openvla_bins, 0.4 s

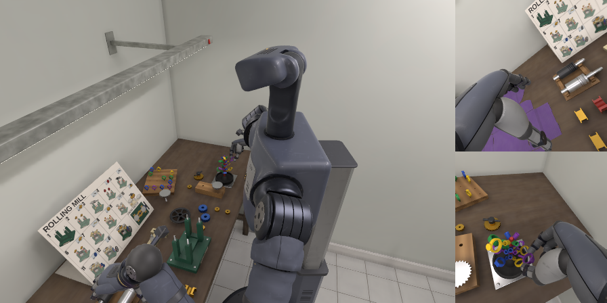R 31 36 1457, -30 92 27, -51 -39 77, 8, tips 15 31 124, 15 65 125, 6 44 67, -10 41 59, -21 40 54. L -270 367 698, -1 84 55, 96 17 -24, 96, tips 15 12 123, 21 -106 124, 4 -106 125, -13 -107 122, -28 -104 102. Base. Camera 981, 1 -84 -55

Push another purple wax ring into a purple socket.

122 135 130 140 133 143 0 127 128 128 128 128 128 128 128 128 128 128 128 128 128 128 128 128 128 128 128 128 255 128 128 128 128 128 128 128 128 128 128 128 128 128 128 128 128 128 128
